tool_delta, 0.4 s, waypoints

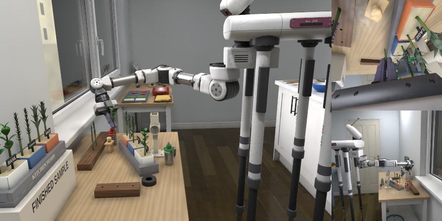R -256 381 1207, 41 77 -49, 77 0 64, 4. Base. Camera 539, -1 25 97, 100 3 0

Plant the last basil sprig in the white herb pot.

R421504561467500460502
